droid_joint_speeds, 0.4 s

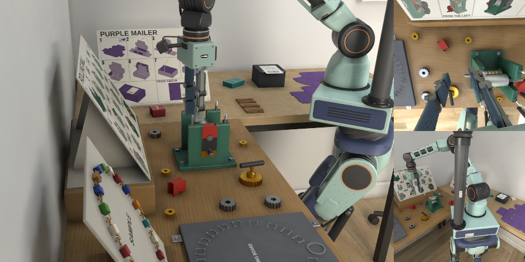R joints -21 45 55 86 -38 70 31, 341 451 207, 0 -1 -100, 77 -63 1, 42. Torso joints 389. Base. Camera -116 1446 633, 37 -83 -41, -91 -42 3

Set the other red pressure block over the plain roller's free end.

[-0.36, 0.48, -0.16, -0.43, -0.24, -0.05, -0.38, 0.69, 0.000, 0.000, 0.000, 0.000]
